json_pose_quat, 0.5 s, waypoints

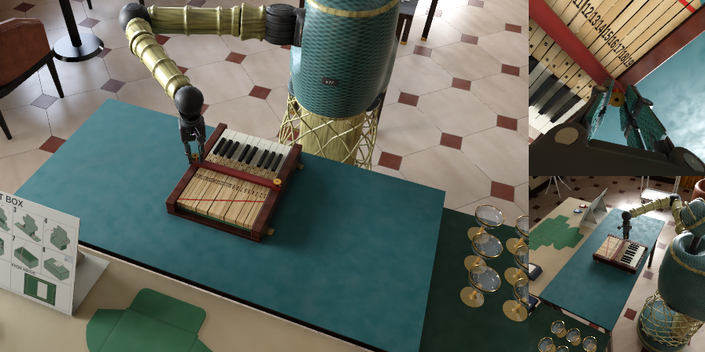R 584 -372 903, 0 -1 -100, 46 -89 1, 22. Base. Camera 1642 158 2050, -66 -18 -73, -28 96 2
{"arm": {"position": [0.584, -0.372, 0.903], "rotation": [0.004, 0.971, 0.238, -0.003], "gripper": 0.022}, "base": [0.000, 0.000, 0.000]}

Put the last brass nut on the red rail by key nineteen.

{"arm": {"position": [0.583, -0.372, 0.897], "rotation": [0.001, 0.971, 0.238, -0.006], "gripper": 0.015}}
